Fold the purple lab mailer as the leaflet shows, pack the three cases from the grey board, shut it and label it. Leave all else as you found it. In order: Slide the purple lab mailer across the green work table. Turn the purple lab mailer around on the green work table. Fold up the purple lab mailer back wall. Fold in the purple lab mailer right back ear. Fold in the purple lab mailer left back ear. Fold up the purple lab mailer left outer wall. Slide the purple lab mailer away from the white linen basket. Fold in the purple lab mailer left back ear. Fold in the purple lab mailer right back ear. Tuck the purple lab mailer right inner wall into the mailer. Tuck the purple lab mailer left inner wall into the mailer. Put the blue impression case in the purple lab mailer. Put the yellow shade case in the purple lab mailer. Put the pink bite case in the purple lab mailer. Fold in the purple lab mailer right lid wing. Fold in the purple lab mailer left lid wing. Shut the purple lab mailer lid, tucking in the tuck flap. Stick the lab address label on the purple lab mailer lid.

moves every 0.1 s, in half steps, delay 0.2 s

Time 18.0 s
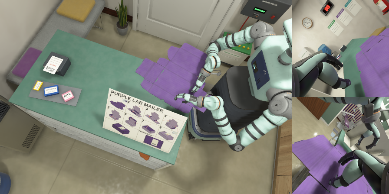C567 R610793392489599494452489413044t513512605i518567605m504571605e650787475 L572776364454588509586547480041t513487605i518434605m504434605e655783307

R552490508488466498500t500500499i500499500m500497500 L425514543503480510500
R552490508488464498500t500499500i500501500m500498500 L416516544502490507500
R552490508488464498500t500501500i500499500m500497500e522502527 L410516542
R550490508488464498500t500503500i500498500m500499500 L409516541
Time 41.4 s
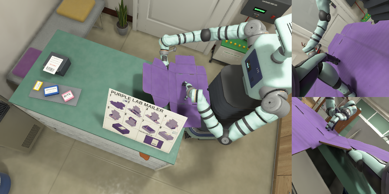C567 R557809429497594467495467406024t546586564i522618585m503629586e627772483 L590800387482598503502503400081t512511603i518410604m504410605e640780310

Rt501502496i501503496 L501518498i500501500
Rt502502496
Rt502502496 Lt502497501m499500501
Rt501502496i500503496
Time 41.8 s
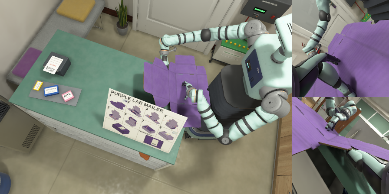C567 R557809429497594467495467406023t546587563i522618585m503629586e627772483 L591800388482598503502503400081t512512603i518412605m503411605e640780310

Rt502502496 Lt502496501
Li500498499
R500488489 L499518496t503495502
R499478474498504499500t503501496 L500518494498498499500i500497499
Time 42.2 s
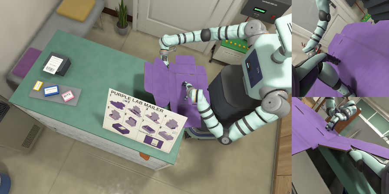C567 R557809429497594467495467406023t546588562i522618585m503629586e626772483 L591800388482598503501503400081t512512602i518412605m503411605e640780310

R501474467 L500520494498496499500t503494502
R508472465t503500497 L500520494497496501500i500497499m499499501
R514470467t504500498 L500520494496496505500
R522470474500494500500 L500520494497498508500t505495502m499500501
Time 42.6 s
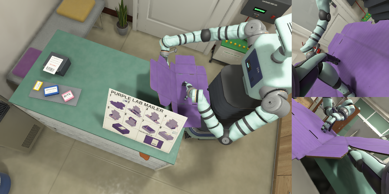C567 R558805423497594466493466406022t545589561i522618585m503629586e626772482 L591800387481598502503503400081t511511603i518410604m504410605e641780310

R529474479500490500500 L501520496500498513500m499501501
R535480479500488500500t505499499 L501520496500498519500t506496501i500501500
R538488482500490500500t506498500 L502520494500500523500t507496501m499502500
R541496487 L504522495501500528500e550536503
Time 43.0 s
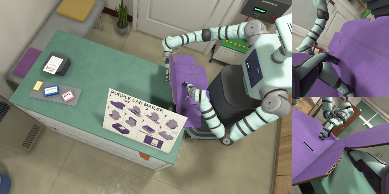C567 R565799418499594466500466406021t545589560i522618584m503629586e627773484 L591800387468595501504502400081t510511603i518409603m503409606e644783309

R540502489t506497501 L502522494502500530500i500502501e556538505
R536506489500498500500 L502520494502500529500t509495502i501503502m501500500
R525508490 L499520496501500520500i502504502
Rt505497501 Lt511494502i503505502
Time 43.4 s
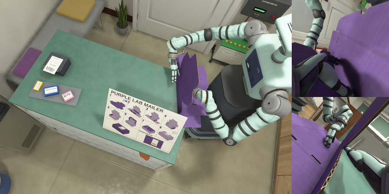C567 R572800416500594466500466406022t546588561i522618584m503629586e632776487 L591801387450586500503502400081t509511603i516408603m503411605e653789310

R499500497t505497501 Li503505502
R493500502500500500500 L495516496501500496500t512494501i503506502
R482504508500506500500 L493516495502500490500t513495501i504507503
R465506519502512501500t504498501 L493514495503500480500
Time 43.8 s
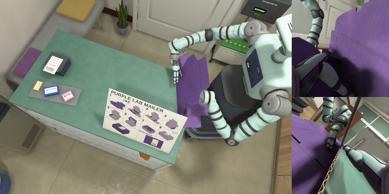C567 R573800416500594466500466406024t548587562i522618584m503629586e632777487 L592801387447585500503502400081t509511603i516408603m503411606e654789310

R461510531502514501500t501499501 L492514497503500475500t514496500i504508503
R467514539499512502500t503498501 L494516498502502477500t514497500i503509503
R475516544499512502500t501499501 L497516497501502479500t514497500
R482518549502512501500t503499500 L497518497501500479500t512496500i502509503
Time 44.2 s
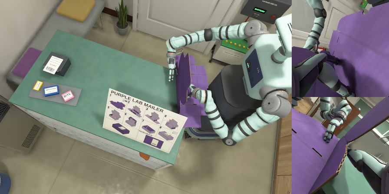C567 R566803422497594466492466406024t548586563i522619584m503629586e632776488 L591800387460592500503502400081t511511602i518408603m504411606e647785310

R491516550502508501500 L499518497502498482500t511496501i502510504
R501510549502506501500t501500500i500500499 L499518496500498487500t512496501
R511508551t500500499 L501518496499498491500t507495501i501510503m500499500
R518504549502500501500 L501518496499498491500t509495501
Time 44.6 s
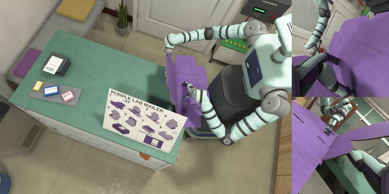C567 R563807433495594467485466407025t550586563i522618584m503629586e635776492 L590800387472596502503503400081t512511602i519410604m503411605e643783310

R522502551t501500499i501503496 L502518494498498493500t503495501
R522500551503500499500t501500499 L502518494498498493500t503495501
R525500547504500499500t501500499 L502516494496498492500t505495501
R526498546i500503496 L499516496496500492500t504495501i501507502m501498500
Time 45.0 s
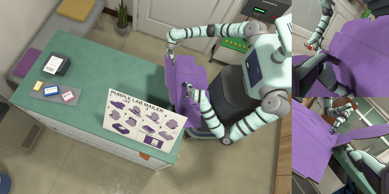C567 R567808445495595468484468407023t548587563i522618585m503629586e640776499 L590800387476597503504504400081t511511601i519412605m503411605e643782310

R530490534t500500499 L499516496496500492500i500506502
R538478518 L501518496496500492500t505495501e501504509
R544470503t499501500 L501518496496500494500
R546470491 Lt502495502i500505502
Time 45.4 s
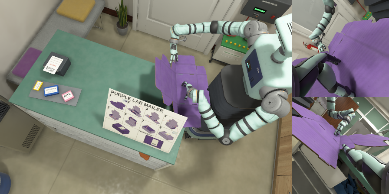C567 R574806453494595470484469406024t547587562i522618585m503629586e647775506 L590800387481598503504504400081t511511601i518412605m503411605e641781310

R542472477501502498500t499500501i501503496 Lt505496501m502498501
R538476465501506498500i502503495 Lt504496501
R529480455498510499500i502504495 Lt506496501i500505501
R518484449498514499500i503504494e514518490 L501518496t505496501i500504501
